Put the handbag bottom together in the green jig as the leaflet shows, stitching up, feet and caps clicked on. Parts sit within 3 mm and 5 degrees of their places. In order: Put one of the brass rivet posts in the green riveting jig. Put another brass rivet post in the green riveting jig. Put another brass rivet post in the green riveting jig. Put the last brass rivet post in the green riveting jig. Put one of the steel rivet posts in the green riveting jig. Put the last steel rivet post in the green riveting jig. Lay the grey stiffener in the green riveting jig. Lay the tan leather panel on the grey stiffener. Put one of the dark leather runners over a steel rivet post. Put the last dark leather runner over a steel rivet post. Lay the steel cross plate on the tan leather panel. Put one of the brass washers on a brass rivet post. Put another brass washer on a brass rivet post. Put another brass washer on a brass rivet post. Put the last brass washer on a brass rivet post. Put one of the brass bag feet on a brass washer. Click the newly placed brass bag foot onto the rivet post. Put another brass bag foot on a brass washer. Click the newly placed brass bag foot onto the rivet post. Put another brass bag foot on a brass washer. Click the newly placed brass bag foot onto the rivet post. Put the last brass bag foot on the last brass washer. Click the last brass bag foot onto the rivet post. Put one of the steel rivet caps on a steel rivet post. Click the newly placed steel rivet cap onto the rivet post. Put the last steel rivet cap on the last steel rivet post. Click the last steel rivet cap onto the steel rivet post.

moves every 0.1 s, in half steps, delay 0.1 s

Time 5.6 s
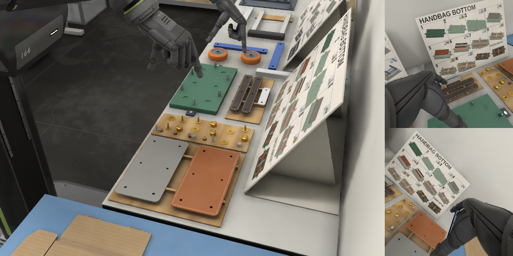C538 R491602429500600500595500468061t513489603i513589604m505537562r492534556l482533550e410550387 L520632502472590467406481528061t513511603i513411604m505463562r492466556l482467550e471603587

L464506319529522475500e583426356
L468502353532520470500e562418365
L476496385533516465500e541414379
L485494414528512465500e525420395
L493492442524508468500e513432418
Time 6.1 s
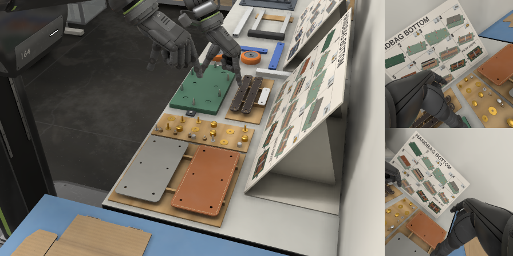C538 R490602429500600500595500468061t513489603i513589604m505537562r492534556l482533550e410551387 L515633471488599491408492538061t513511603i513411604m505463562r492466556l482467550e484586559

L498492462518506476500e506450439
L498494478511504483500e501466464
hold
L498496499
L499498502501500498500
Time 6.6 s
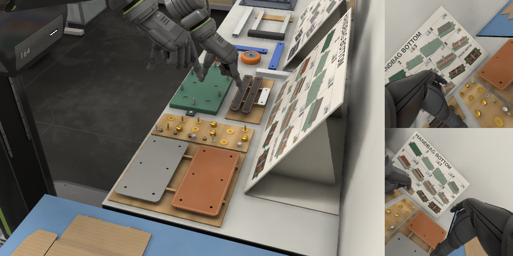C538 R490602429500600500595500468061t513489603i513589604m505537562r492534556l482533550e410550387 L515632466500600500408500540061t513511603i513411604m505463562r492466556l482467550e485579551

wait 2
L497498501
R494498499500492500500 L505498498
R488498493500478500500 L520498493
R475498487500464500500t500505501i500495501 L541510488t500495501i500505501
R466498479501456498500t500509500i500490499 L558528481t500491500i500510499
